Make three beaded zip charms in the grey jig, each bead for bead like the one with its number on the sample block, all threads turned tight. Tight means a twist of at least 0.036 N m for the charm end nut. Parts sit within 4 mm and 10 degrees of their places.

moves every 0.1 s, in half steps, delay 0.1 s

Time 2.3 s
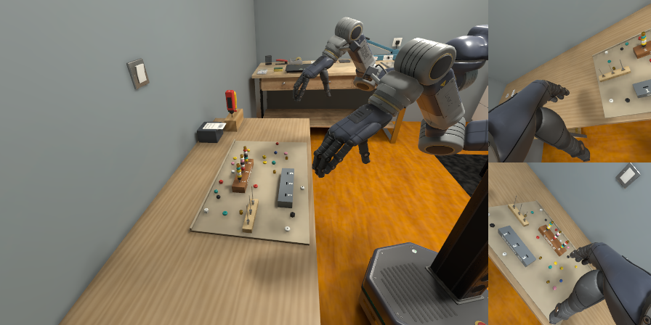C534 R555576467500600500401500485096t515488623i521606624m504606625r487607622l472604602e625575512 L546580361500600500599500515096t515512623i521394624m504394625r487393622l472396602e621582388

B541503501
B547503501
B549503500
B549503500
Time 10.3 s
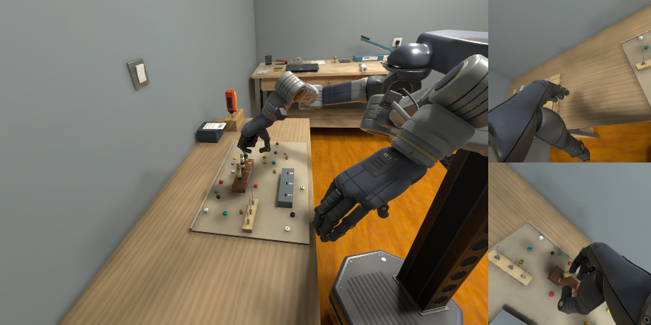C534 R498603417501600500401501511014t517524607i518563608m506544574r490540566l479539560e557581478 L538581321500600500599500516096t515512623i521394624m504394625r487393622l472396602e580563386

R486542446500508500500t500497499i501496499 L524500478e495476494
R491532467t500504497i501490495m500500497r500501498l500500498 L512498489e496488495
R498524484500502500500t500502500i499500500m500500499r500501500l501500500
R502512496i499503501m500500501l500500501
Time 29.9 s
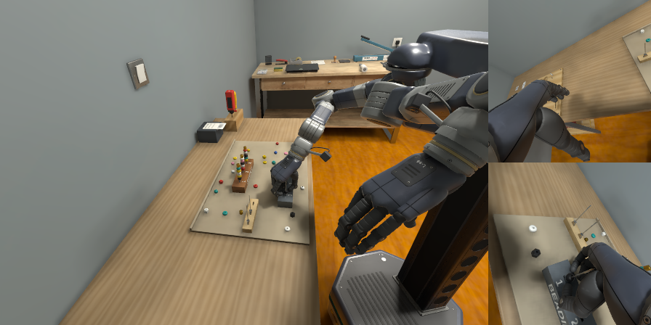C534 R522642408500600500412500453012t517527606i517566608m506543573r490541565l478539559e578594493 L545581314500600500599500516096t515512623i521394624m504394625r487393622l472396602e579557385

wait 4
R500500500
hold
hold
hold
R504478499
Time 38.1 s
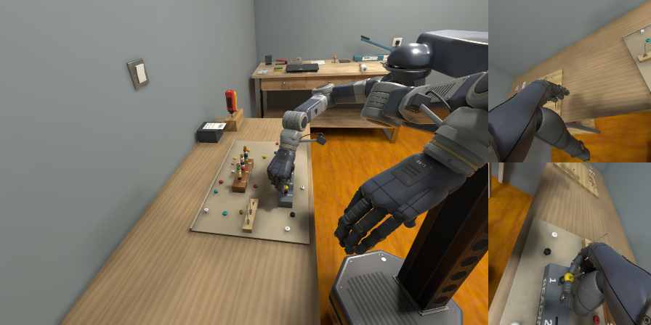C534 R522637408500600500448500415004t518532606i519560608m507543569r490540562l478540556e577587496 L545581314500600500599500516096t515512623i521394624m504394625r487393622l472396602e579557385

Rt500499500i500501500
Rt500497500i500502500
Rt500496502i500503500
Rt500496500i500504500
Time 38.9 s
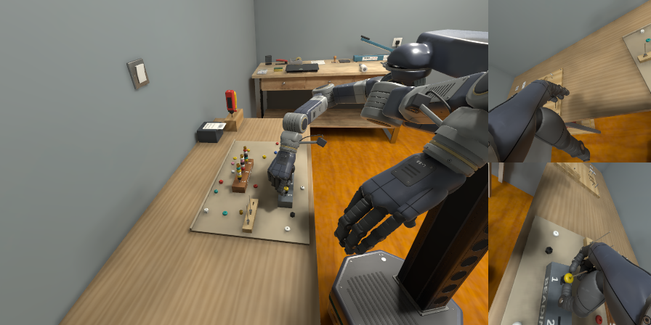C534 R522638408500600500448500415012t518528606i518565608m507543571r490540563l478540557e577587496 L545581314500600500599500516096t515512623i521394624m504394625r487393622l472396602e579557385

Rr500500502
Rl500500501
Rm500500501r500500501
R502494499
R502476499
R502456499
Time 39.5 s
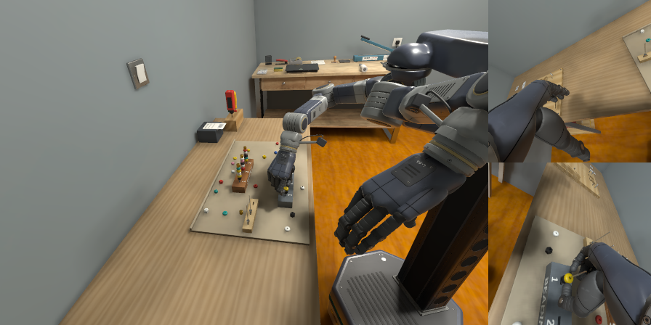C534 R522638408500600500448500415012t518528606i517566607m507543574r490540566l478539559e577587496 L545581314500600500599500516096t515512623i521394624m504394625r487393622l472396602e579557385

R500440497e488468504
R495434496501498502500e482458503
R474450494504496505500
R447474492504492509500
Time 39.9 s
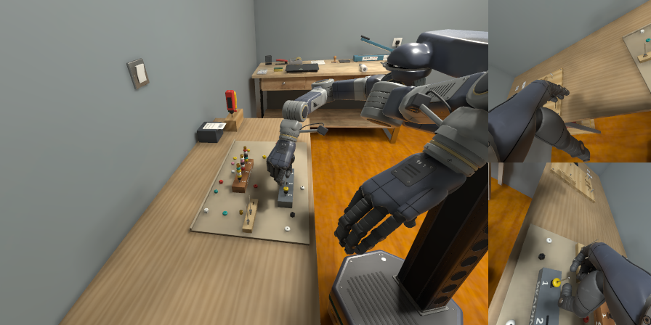C534 R522628408499600500448500415012t518528606i517566607m507543574r490540566l478539559e575580497 L545581314500600500599500516096t515512623i521394624m504394625r487393622l472396602e579557385

R422496488508488514500
R406512487511486519500e451496456
R402520485510482525500e455500456
R403522486511480529500e460506455
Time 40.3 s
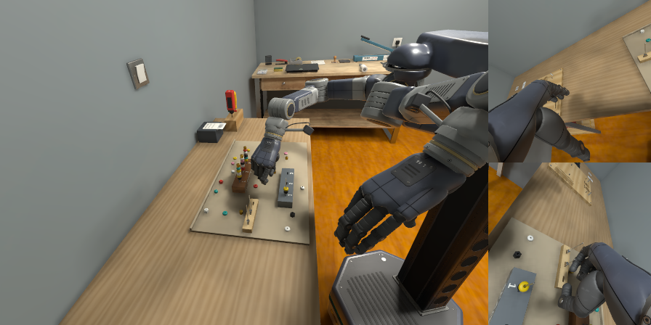C534 R505624406489599506455500411012t518528606i517566607m507543574r490540566l478539559e566578490 L545581314500600500599500516096t515512623i521394624m504394625r487393622l472396602e579557385

R406524487511480529500e464514454
R407526488511480529500e468518452
R405526488510480530500e471520450
R405526488508482531500e473524446
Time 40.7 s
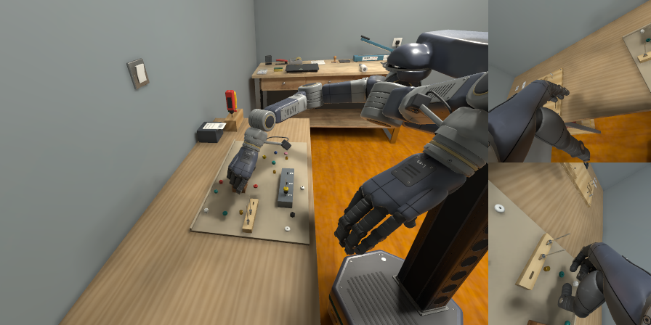C534 R482629403468594510470500405012t518528606i517566607m507543574r490540566l478539559e557580479 L545581314500600500599500516096t515512623i521394624m504394625r487393622l472396602e579557385

R405528488507482530500e475530439
R407534488506482528500e477532430
R420540492503486525500
R436544494503490518500
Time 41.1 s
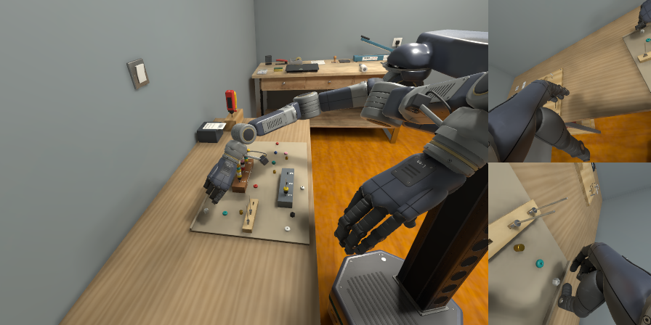C534 R462634400450586509482500402012t518528606i517566607m507543574r490540566l478539559e552586466 L545581314500600500599500516096t515512623i521394624m504394625r487393622l472396602e579557385

R463540497501494512500
R486532498500496507500
R497518500
hold
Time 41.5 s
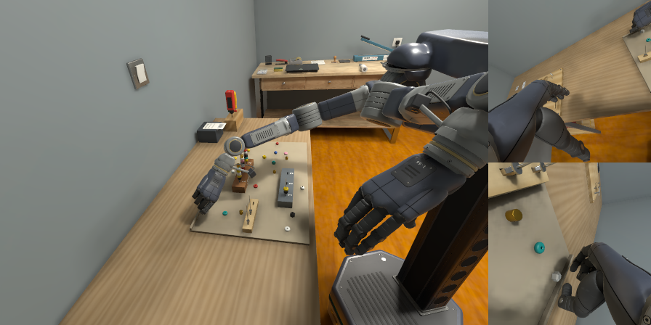C534 R450643399440580506489500401012t518528606i517566607m507543574r490540566l478539559e550591455 L545581314500600500599500516096t515512623i521394624m504394625r487393622l472396602e579557385

hold
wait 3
R504496499
hold
hold
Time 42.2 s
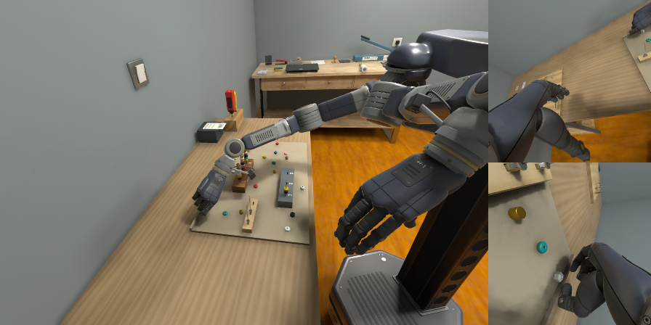C534 R449645399439579506489499401012t518528606i517566607m507543574r490540566l478539559e550591454 L545581314500600500599500516096t515512623i521394624m504394625r487393622l472396602e579557385

hold
R504512502
R505526504
R506528501
R503518498
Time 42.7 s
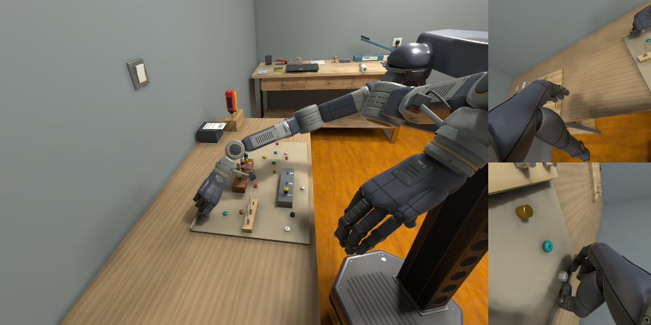C534 R450648400439579506489500401012t518528606i517566607m507543574r490540566l478539559e551593453 L545581314500600500599500516096t515512623i521394624m504394625r487393622l472396602e579557385

R503508498
hold
Rt500504500i500496500
Rt500505500i500495500
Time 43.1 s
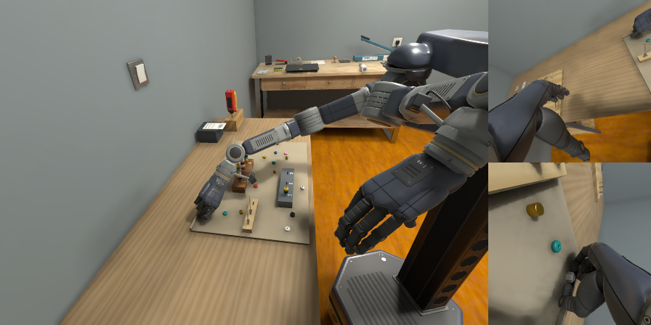C534 R450650399439579506489500401012t517528606i517566607m507543574r490540566l478539559e551594452 L545581314500600500599500516096t515512623i521394624m504394625r487393622l472396602e579557385

hold
R503500500i501495500
Ri500495500
Rt500501500
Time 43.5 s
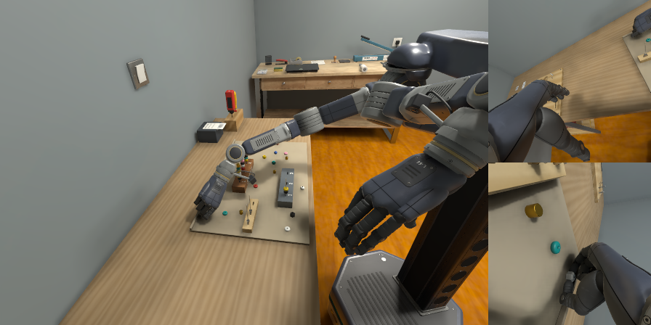C534 R450650399439579506490499401005t517533606i518562608m507543574r490540566l478539559e551594452 L545581314500600500599500516096t515512623i521394624m504394625r487393622l472396602e579557385

Rt500498500i500499500
Rt500500499i500498498m500500498r500500499l501500499
Rm500500497r500500498l501501498
Rt501502499i501497499r500500497
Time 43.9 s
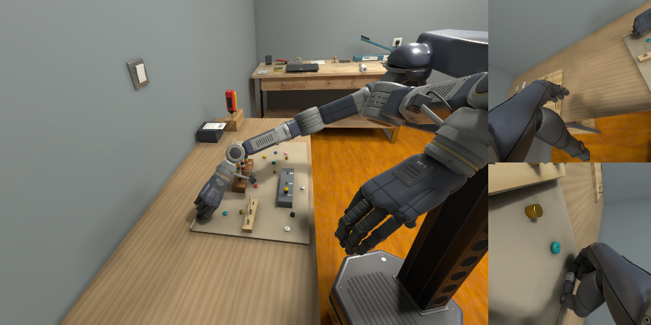C534 R450650399439579506489499401005t517532606i518561608m507543573r490540565l479539559e551594452 L545581314500600500599500516096t515512623i521394624m504394625r487393622l472396602e579557385

Rm500500497l500500498
Rr500501498l500500498
Rt500501500
R504498502
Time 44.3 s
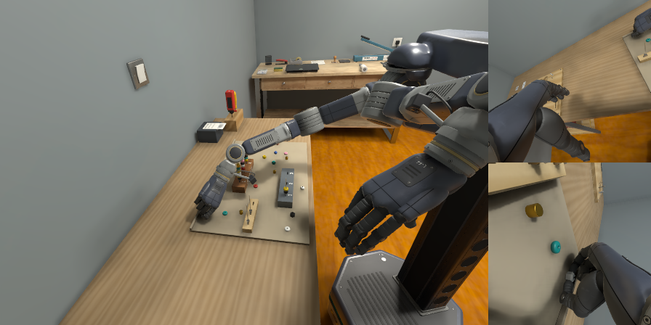C534 R450650399439579506489499401004t518533606i518561608m507543570r490540563l479540557e551594452 L545581314500600500599500516096t515512623i521394624m504394625r487393622l472396602e579557385

R506480501
R511456502e498480528
R534436503501502502500e507472561
R559428506e520472582
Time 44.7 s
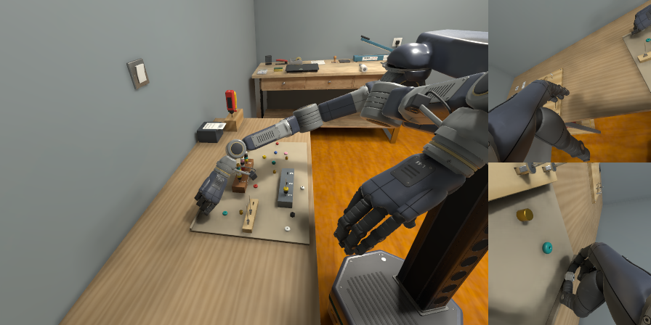C534 R451644400439579507489500401004t518533606i519560608m507543570r490541562l479540556e551592456 L545581314500600500599500516096t515512623i521394624m504394625r487393622l472396602e579557385

R580438508500502500500e528472586
R593452509500504500500
R599462510500504500500
R600466509499504498500
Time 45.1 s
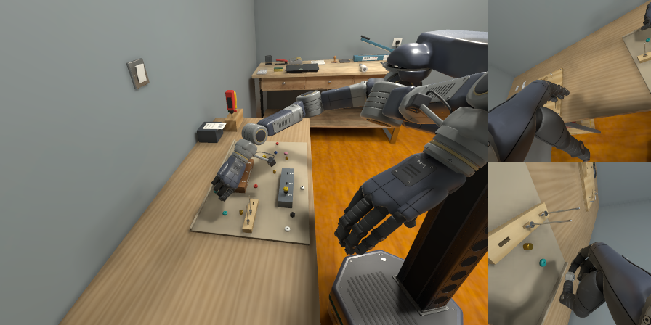C534 R469632402438578508487500401004t518533606i519560608m507543570r490541562l479540556e557586475 L545581315500600500599500516096t515512623i521394624m504394625r487393622l472396602e579557385

R600468509500504497500
R600470509502504499500e542494548
R599470510500504500500e545498544
R599468510500504500500e545504539
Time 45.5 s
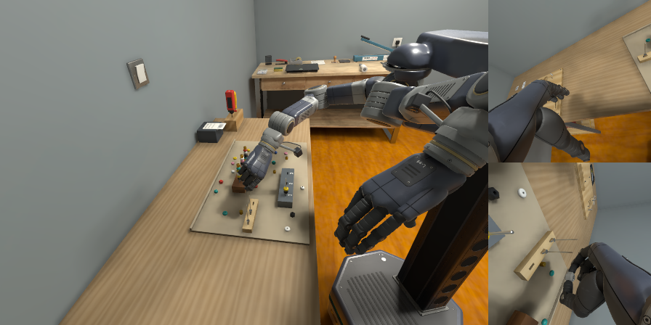C534 R489626404439579510484500401004t518533606i519560608m507543570r490541562l479540556e567585488 L545581314500600500599500516096t515512623i521394624m504394625r487393622l472396602e579557385

R600472512502504499500e546506533
R599476510502504499500e544504530
R587486508e542512524
R572498507500502500500e539518516
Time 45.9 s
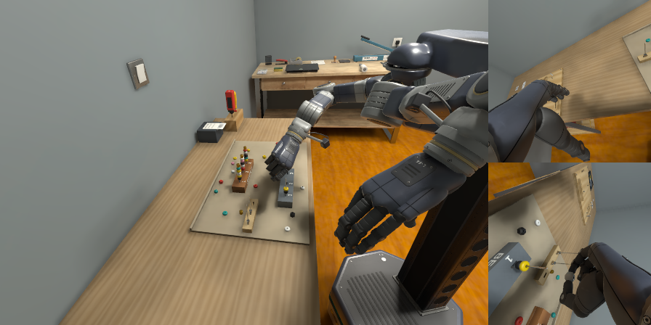C534 R513620407439579511481499402004t518533606i519560608m507543570r490541562l479540556e578586497 L545581314500600500599500516096t515512623i521394624m504394625r487393622l472396602e579557385

R545512504
R520520500
R506514498
hold
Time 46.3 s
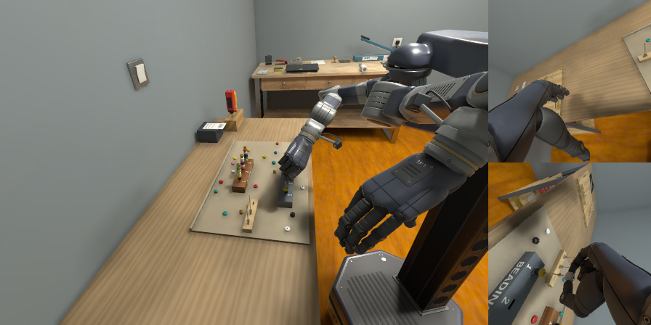C534 R521623408439579511480499402004t518533606i519560608m507543570r490541562l479540556e585590499 L545581314500600500599500516096t515512623i521394624m504394625r487393622l472396602e579557385

hold
hold
R500504497
R500512497502500499500
R500516497499500496500
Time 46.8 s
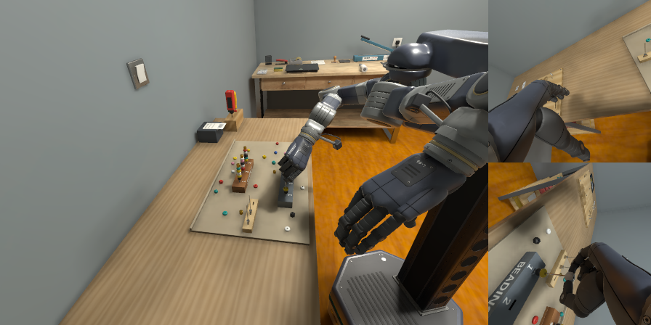C534 R521623408439579512480499402004t518533606i519560608m507543570r490541562l479540556e585591499 L545581314500600500599500516096t515512623i521394624m504394625r487393622l472396602e579557385

R500516497497500490500
R500510500496500481500
R500504500494500472500
R502502499494500468500
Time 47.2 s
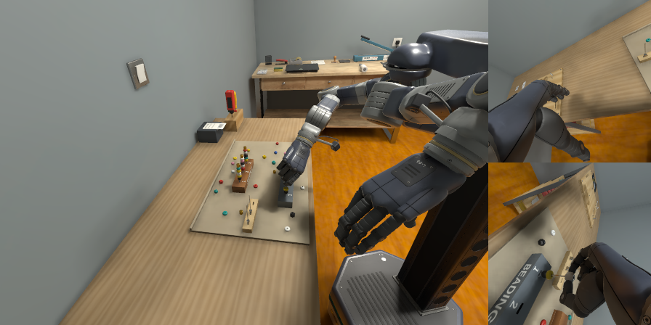C534 R521627408447584510480500402004t518533606i519560608m507543570r490541562l479540556e584590499 L545581314500600500599500516096t515512623i521394624m504394625r487393622l472396602e579557385

R500502497494500465500
R499502498493500463500
R500502500491500464500
R502502499491500464500
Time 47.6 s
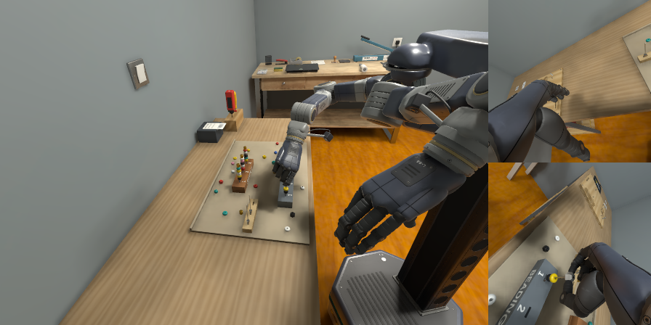C534 R521628408471595506480500402004t518533606i519560608m507543570r490541562l479540556e578585497 L545581314500600500599500516096t515512623i521394624m504394625r487393622l472396602e579557385

R503502498493500466500e477496485
R500502497494500472500
R500504497495500479500
R503514498496500488500
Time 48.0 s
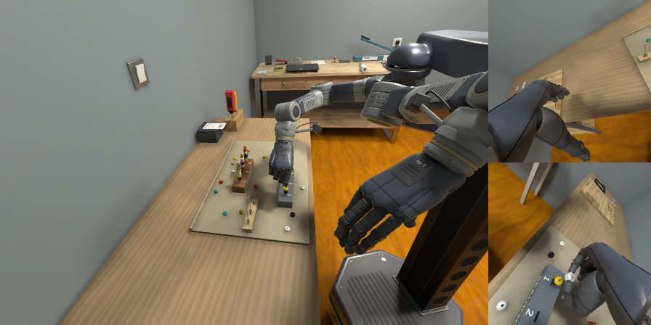C534 R522629408495600501480500402004t518533606i519560608m507543570r490541562l479540556e574584495 L545581314500600500599500516096t515512623i521394624m504394625r487393622l472396602e579557385

R503526500498500494500
R503528500
R502524499
R502512499i500499500
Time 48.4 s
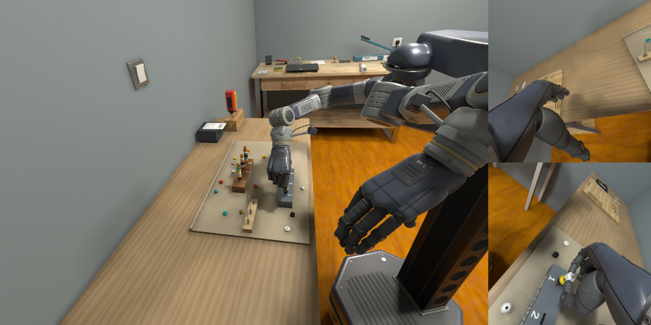C534 R522634408502600499480499402004t518533606i519560608m507543570r490541562l479540556e574588493 L545581314500600500599500516096t515512623i521394624m504394625r487393622l472396602e579557385

Rt500499500i500501500
Rt500497500i500502500
Rt500496501i500504500
Rt500496500i500504500
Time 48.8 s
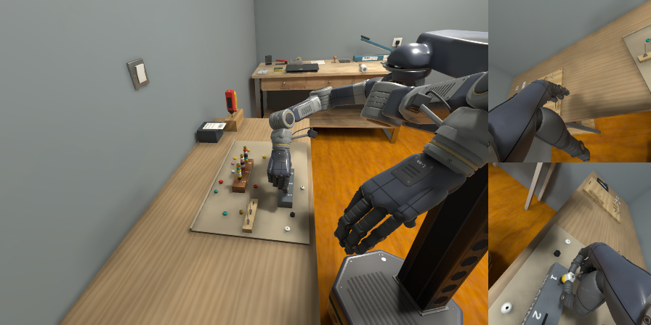C534 R522636408502600499480499402006t518531606i519561608m507543570r490541562l479540556e574589493 L545581314500600500599500516096t515512623i521394624m504394625r487393622l472396602e579557385

Rt500498500i499504500m500500502r500500502l500500501
Rm500500503l500500502
Rm500500503r500499503
Rm500500502r500500502l500500502
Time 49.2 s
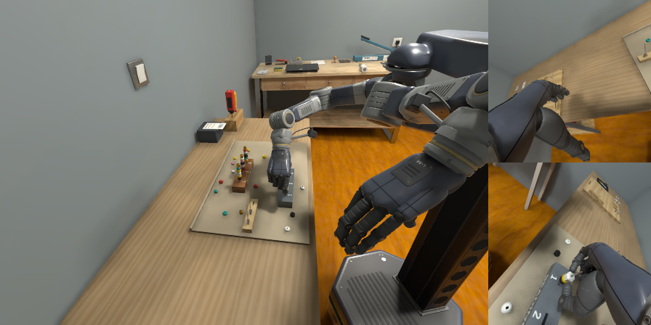C534 R522636408502600499480499402012t518528606i518566608m507543571r490541563l478540557e574589493 L545581314500600500599500516096t515512623i521394624m504394625r487393622l472396602e579557385

Rm500500502r500500502
Rr500500501
Rl501500501
R502496499
R502478499l501499501e490480500
R502456499e490472503
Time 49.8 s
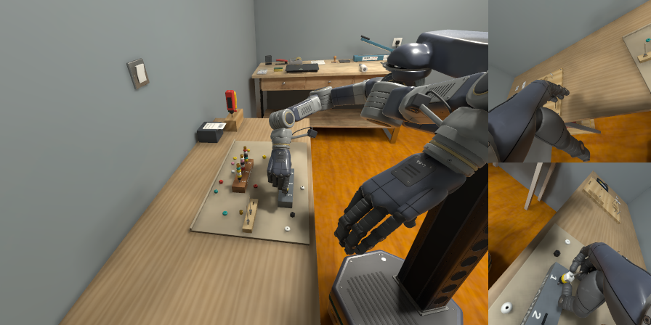C534 R522635408502600499480499402012t518528606i518566608m507543574r490541566l479540559e574588493 L545581314500600500599500516096t515512623i521394624m504394625r487393622l472396602e579557385

R501446502e491470504
R497448510501502502500e492474503
R480462537501506502500e504482509
R461476563501510502500
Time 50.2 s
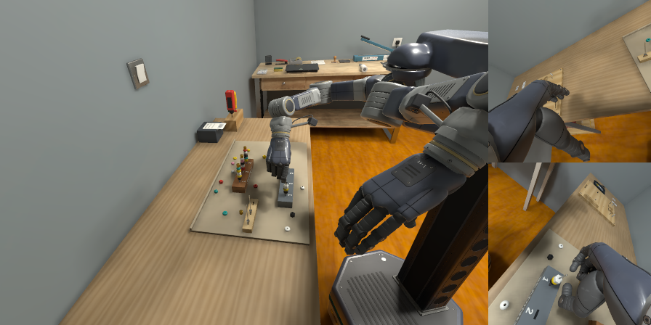C534 R521624410501600499479500402012t518528606i518566608m507543574r490540566l479539560e573582494 L545581314500600500599500516096t515512623i521394624m504394625r487393622l472396602e579557385

R452486580501516504500
R447492588502518506500e526496518
R447496590504520505500e522492516
R447496590504522505500e515494511
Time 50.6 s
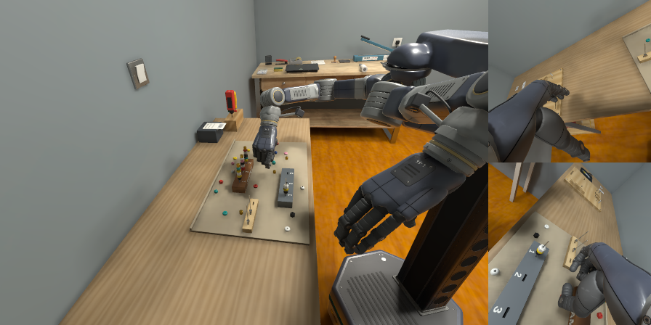C534 R509622428498600500467500406012t518528606i518566608m507543574r490540566l479539560e577581498 L545580315500600500599500516096t515512623i521394624m504394625r487393622l472396602e579557385

R446496589505524506500e511494509
R446494589503524508500e507492507
R444494590503526508500e502492503
R446494589505526506500e498490501
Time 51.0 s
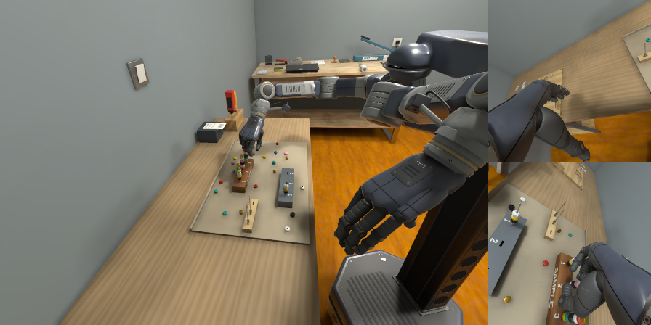C534 R496621449494600503450499413012t518528606i518566608m507543574r490540566l479539560e580579501 L545581314500600500599500516096t515512623i521394624m504394625r487393622l472396602e579557385

R446496589506524505500e490488497
R446498589506524505500e485490493
R446506586505524506500e483496490
R450522584505522506500e479506485
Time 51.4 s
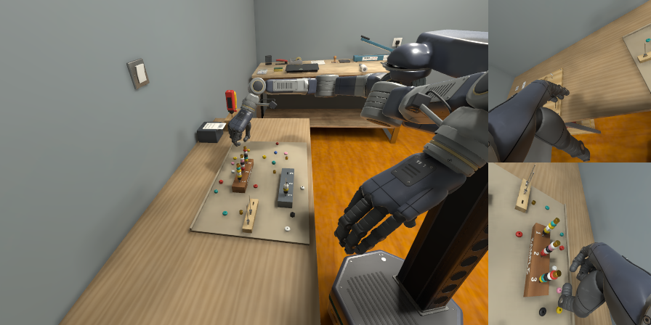C534 R484621469491599508435500424012t518528606i518566608m507543574r490540566l479539560e579577500 L545581314500600500599500516096t515512623i521394624m504394625r487393622l472396602e579557385

R457548571506520505500e479520481
R467572554505518504500e480528480
R481582531505516504500e490534483
R492580513504512502500e495536484
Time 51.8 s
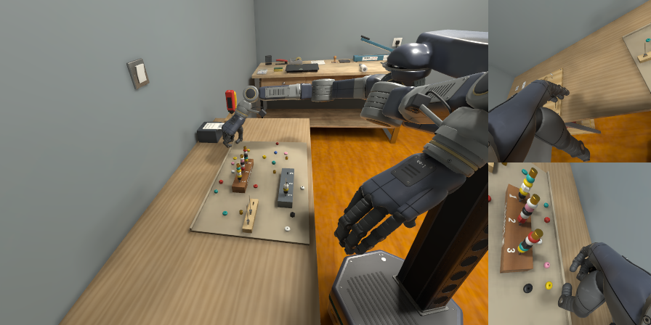C534 R474633484490599512424500435012t518528606i518566608m507543574r490540566l479539560e575580497 L545581315500600500599500516096t515512623i521394624m504394625r487393622l472396602e579557385

R500560503502506503500e496530488
R502536499
R503516498
hold
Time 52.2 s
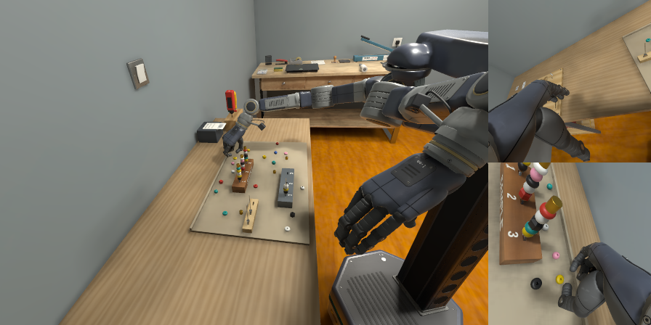C534 R473645486489598514422500438012t518528606i518566608m507543574r490540566l479539560e575586494 L545581314500600500599500516096t515512623i521394624m504394625r487393622l472396602e579557385

hold
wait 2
R503512498
R503524498
R502526499
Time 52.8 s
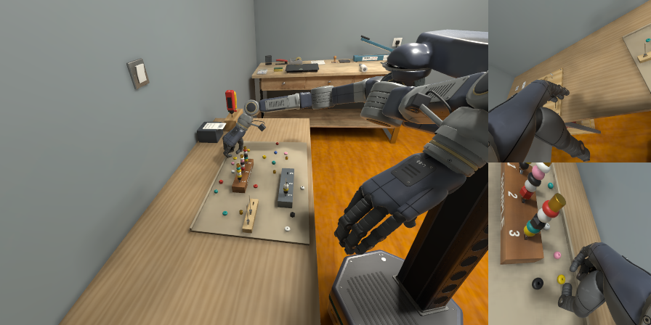C534 R474647485489598514422500438012t518528606i518566608m507543574r490540566l479539560e575588494 L545581314500600500599500516096t515512623i521394624m504394625r487393622l472396602e579557385

R502518499
R503508498
hold
Rt500504500i500496500
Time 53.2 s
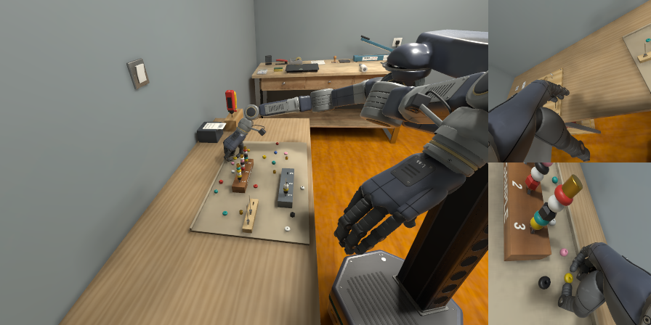C534 R473651485489598514422500438012t518528606i518566608m507543574r490540566l479539560e574590493 L545581314500600500599500516096t515512623i521394624m504394625r487393622l472396602e579557385

Rt500505500
Ri501495500
Ri501495500
hold
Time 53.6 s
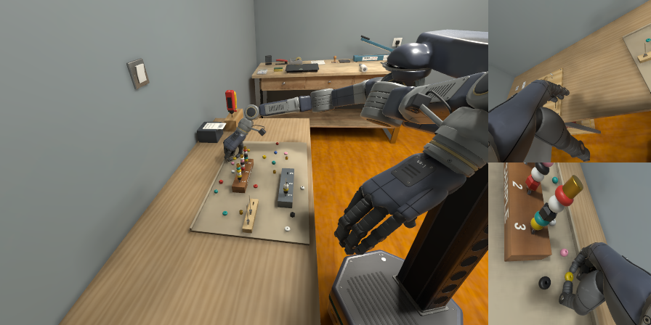C534 R473651485489598514422500438006t518532606i518563608m507543574r490540566l479539560e574590492 L545581314500600500599500516096t515512623i521394624m504394625r487393622l472396602e579557385

Rt500497500i500499500
Rt500499499i500499499m500500498r500500499l500501498
Ri500500499m500500497r500500497
Rt500502499i500498499l500500498
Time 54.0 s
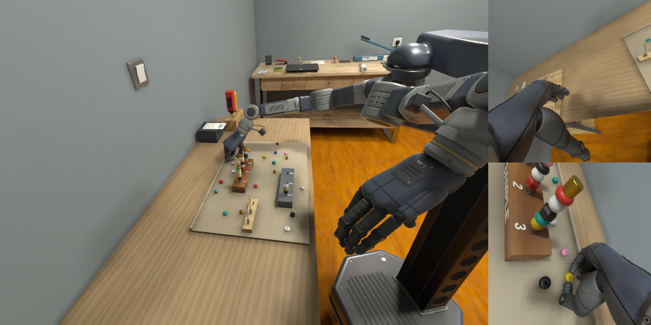C534 R474651485489598514422500438006t518531606i518561607m507543573r490540565l479539559e574590493 L545581314500600500599500516096t515512623i521394624m504394625r487393622l472396602e579557385

Ri500498500m500500497r500500497l500500498
hold
R502494499
R502476499i500498500
R503450498t500501500
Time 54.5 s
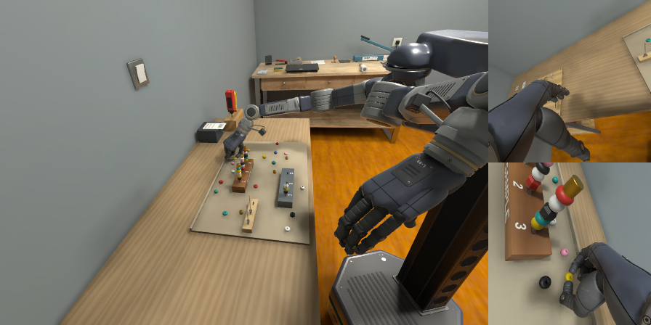C534 R474651485489598514422500438005t518532606i518560607m507543570r490540562l479540556e574590493 L545581314500600500599500516096t515512623i521394624m504394625r487393622l472396602e579557385

R505420494l500500499e504460519
R508400487e504448522
R519398471e512452523
R532410452i500497499e520460525
